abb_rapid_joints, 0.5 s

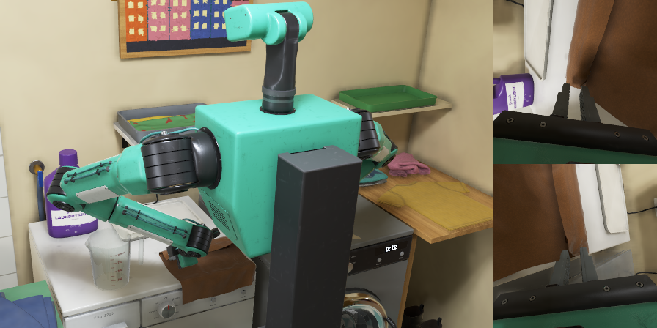R joints 57 50 -118 121 -27 -54 28, 451 -149 44, 72 37 -59, 63 0 78, 17. L joints 64 22 -126 116 -2 -94 34, 458 82 45, 79 4 -61, -61 -3 -79, 17. Torso joints 803. Base. Camera -1005 691 991, 80 -47 -38, -49 -87 5
T_ROB_R: MoveAbsJ [56.6,49.9,-118.0,121.1,-26.8,-54.0,27.9], vmax, fine, tool0;
T_ROB_R: g_MoveTo 17.5;
T_ROB_L: MoveAbsJ [64.3,22.0,-125.8,116.2,-1.6,-93.6,34.5], vmax, fine, tool0;
T_ROB_L: g_MoveTo 16.8;
Set_torso [802.6];
Set_base [0.0,0.0,0.0];

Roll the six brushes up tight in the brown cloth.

T_ROB_R: MoveAbsJ [67.9,44.8,-118.3,124.7,4.2,-58.4,19.8], vmax, fine, tool0;
T_ROB_R: g_MoveTo 39.8;
T_ROB_L: MoveAbsJ [70.9,24.0,-119.9,119.1,17.3,-83.5,26.0], vmax, fine, tool0;
T_ROB_L: g_MoveTo 39.8;
Set_torso [803.5];
Set_base [0.0,0.1,0.0];
